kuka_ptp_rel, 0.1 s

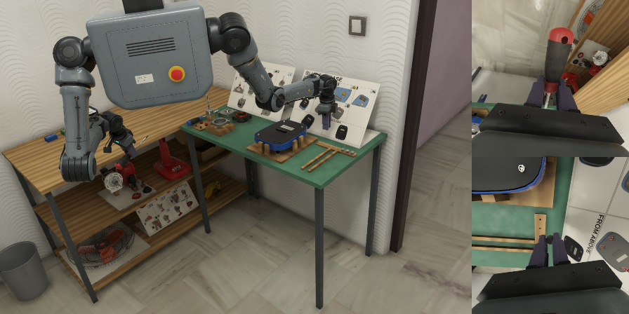R joints 19 19 48 60 29 -86 50, 354 -673 93, 0 0 -100, 77 -64 0, 14. L joints -31 9 5 126 -43 -67 1, 312 222 143, 37 -11 -92, 67 72 19, 27. Torso joints 603. Base. Camera -1214 -107 933, 86 -7 -51, -14 -98 -11

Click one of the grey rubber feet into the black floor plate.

R: PTP_REL {A1 -0.19, A2 -0.43, A3 -2.77, A4 2.07, A5 2.01, A6 -1.81, A7 1.71}
R: GRIP(0.0)
L: PTP_REL {A1 -0.03, A2 0.04, A3 -0.09, A4 0.01, A5 0.12, A6 0.00, A7 -0.02}
L: GRIP(0.0)
